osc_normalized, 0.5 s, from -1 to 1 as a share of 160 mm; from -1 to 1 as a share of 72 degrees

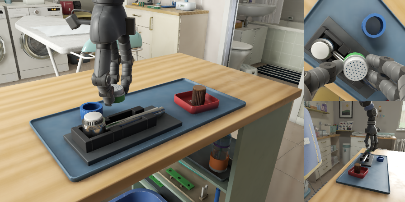R 583 107 104, 1 -3 -100, 43 -90 3, 37, tips 0 -30 177, 15 29 178, -15 29 178. Camera 208 477 321, 54 -73 -42, -80 -60 2

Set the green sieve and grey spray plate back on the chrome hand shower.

[-0.158, 0.314, 0.026, -0.001, -0.001, 0.157, 0.71, 0.000, 0.000, 0.000, 0.000, 0.000, 0.000, 0.000, 0.000, 0.000]
